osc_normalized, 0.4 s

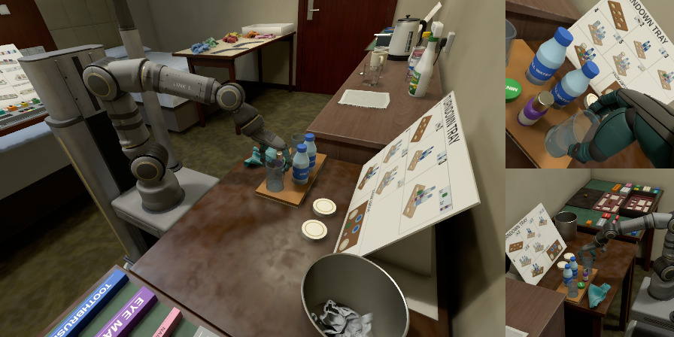R 441 118 93, 0 0 -100, 99 11 0, 44, tips 12 11 105, 18 67 105, 3 67 106. Base. Camera 687 -379 481, -44 69 -58, 86 50 -7

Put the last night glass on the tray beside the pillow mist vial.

[-0.001, 0.004, -0.051, 0.000, 0.000, 0.000, 0.28, 0.000, 0.000, 0.000, 0.000, 0.000, 0.000, 0.000, 0.000, 0.000, 0.000, 0.000, 0.000]
